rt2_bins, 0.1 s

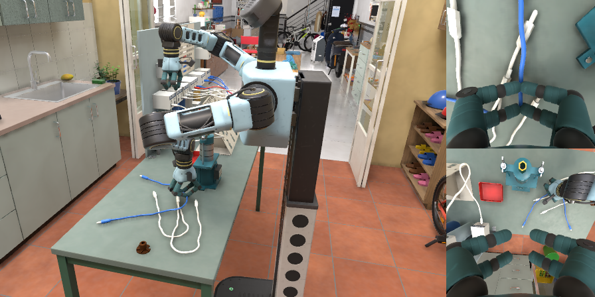R 411 -155 395, 0 0 -100, -1 100 0, 22, tips 19 -19 109, 19 20 109, -19 19 109, -19 -20 109. L 327 20 22, 0 0 -100, -77 -64 0, 0, tips 19 6 108, 19 -6 108, -19 -7 107, -19 6 108. Base. Camera 60 1127 722, 10 -91 -40, -99 -12 3

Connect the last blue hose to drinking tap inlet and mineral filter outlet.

0 128 128 128 128 128 128 203 128 128 128 128 128 128 128 128 128 128 128 128 126 127 126 128 128 128 255 128 128 128 128 128 128 128 128 128 128 128 128 128 128 128
